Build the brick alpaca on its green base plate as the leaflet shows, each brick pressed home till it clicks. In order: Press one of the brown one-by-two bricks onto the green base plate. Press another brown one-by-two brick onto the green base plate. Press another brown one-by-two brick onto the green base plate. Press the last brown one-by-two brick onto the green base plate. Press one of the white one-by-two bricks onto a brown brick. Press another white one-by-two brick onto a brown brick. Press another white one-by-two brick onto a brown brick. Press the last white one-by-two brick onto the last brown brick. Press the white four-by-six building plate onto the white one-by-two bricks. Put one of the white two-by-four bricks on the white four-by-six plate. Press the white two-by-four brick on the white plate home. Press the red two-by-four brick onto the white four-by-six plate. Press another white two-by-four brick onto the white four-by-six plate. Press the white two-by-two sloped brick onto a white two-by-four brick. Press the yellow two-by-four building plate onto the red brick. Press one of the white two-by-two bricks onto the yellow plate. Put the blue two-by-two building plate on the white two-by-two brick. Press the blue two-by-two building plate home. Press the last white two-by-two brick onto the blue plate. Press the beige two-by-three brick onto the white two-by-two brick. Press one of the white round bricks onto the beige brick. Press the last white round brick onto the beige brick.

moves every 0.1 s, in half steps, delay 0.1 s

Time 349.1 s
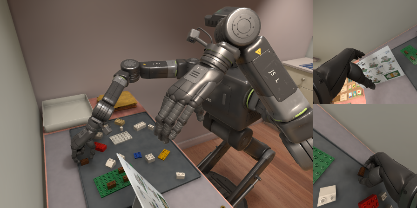C529 R427660410500600500414500449024t515520624i515574625m506544574r490540566l479540559e469593499 L514567345500600500584500554096t515512623i521394624m504394625r487393622l472396602e587575339

R503500503
hold
hold
hold
Rt500504500i499495500
hold
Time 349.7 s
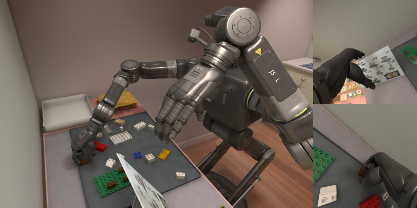C529 R428660410500600500414500449023t515520624i515573625m506544574r490540566l479540559e469593499 L514567345500600500584500554096t515512623i521394624m504394625r487393622l472396602e587575339

Rt500504500i500495500
Rt500503500i500495500
Rt500503500i500495500
Rt500500501i500499500
Rt501505499i501494498m500500499
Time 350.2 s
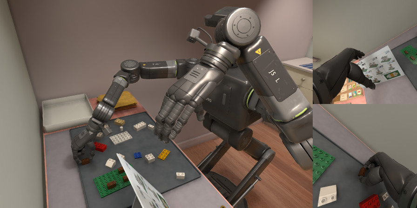C529 R428660410500600500414500449017t515524624i515568626m506544574r490540566l479540559e469593499 L514567345500600500584500554096t515512623i521394624m504394625r487393622l472396602e587575339

Rt501512497i502488496m500500497r500500497l500500498
Rt502517495i503483495
Ri502485496m500500497r500500497l501500497
Rt501517496i502484496m500500497r500500497
Rt501516496m500500497r500500497l501501498
